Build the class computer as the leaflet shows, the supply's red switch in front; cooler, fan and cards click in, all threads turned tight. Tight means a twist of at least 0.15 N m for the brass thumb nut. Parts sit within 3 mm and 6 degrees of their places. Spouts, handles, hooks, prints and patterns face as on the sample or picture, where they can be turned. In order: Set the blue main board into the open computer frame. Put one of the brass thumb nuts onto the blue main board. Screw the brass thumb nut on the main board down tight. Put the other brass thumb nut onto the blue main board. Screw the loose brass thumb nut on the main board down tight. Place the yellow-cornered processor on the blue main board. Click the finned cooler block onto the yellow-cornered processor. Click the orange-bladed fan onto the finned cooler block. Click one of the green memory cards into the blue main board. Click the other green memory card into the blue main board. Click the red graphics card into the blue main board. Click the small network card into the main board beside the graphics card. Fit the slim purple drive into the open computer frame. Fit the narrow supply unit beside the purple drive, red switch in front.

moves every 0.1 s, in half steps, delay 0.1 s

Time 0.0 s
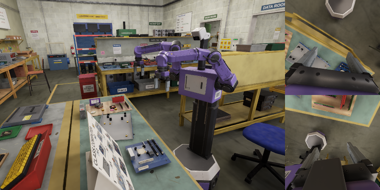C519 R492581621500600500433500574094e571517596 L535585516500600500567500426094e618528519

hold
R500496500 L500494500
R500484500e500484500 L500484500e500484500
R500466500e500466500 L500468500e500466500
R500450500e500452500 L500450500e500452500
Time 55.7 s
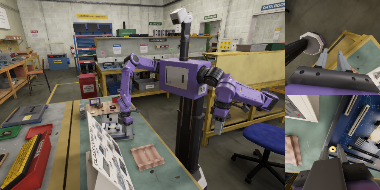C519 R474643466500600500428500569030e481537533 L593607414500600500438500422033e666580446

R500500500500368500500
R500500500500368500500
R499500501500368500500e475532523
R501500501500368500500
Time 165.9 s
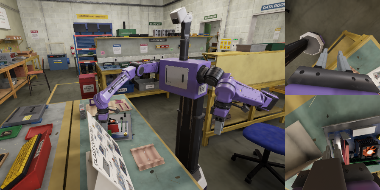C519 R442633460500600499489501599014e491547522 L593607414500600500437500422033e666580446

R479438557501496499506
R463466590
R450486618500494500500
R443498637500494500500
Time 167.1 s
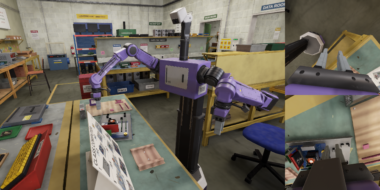C519 R417621520501600499479501598020e479517550 L593607414500600500437500422033e666580446

R442500644500494500500e466504573
R442502644501494499500
R440502646503492500500
R440502646501492501500
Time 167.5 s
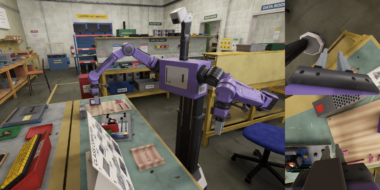C519 R406621547501600499475501597020e472518564 L593607414500600500438500422033e666580446

R440502646501494501500
R443500646500494500500
R443500643500494500500
R448500630501494501500
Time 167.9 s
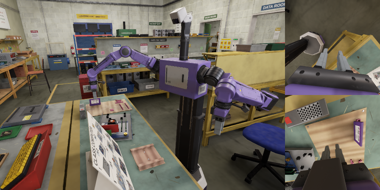C519 R395621573501600499470501596020e466523578 L593607414500600500437500422033e666580446

R455502611501494501500
R468514578
R481528547
R492536521
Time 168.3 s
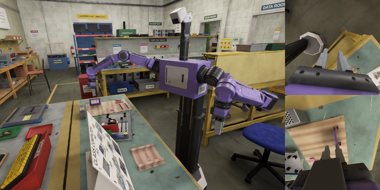C519 R387622594501600499467501594020e463533589 L593607415500600500438500422033e666580446

R497538506
R499528501
hold
hold
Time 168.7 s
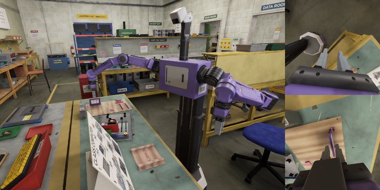C519 R385629597501600500467501594020e461539590 L593607414500600500438500422033e666580446

R501500499
hold
hold
R501510499
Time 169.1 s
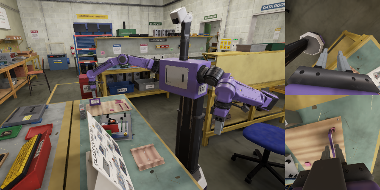C519 R385629597501600500467500594020e461539590 L593607414500600500437500422033e666580446

R504524496
R506534497
R504538499
R501526499
